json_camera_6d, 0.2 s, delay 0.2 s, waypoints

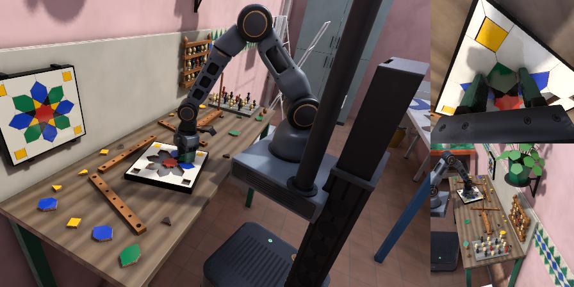R -112 45 952, -11 86 50, 53 48 -70, 52. Base. Camera 561, 10 -86 -50
{"arm": {"position": [-0.112, 0.045, 0.952], "rotation": [0.841, -0.188, 0.507, 0.530, 0.476, -0.702], "gripper": 0.052}, "base": [0.000, 0.000, 0.000]}

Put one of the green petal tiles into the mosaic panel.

{"arm": {"position": [-0.112, 0.046, 0.952], "rotation": [0.836, -0.191, 0.514, 0.537, 0.475, -0.697], "gripper": 0.050}, "base": [0.000, 0.000, 0.000]}
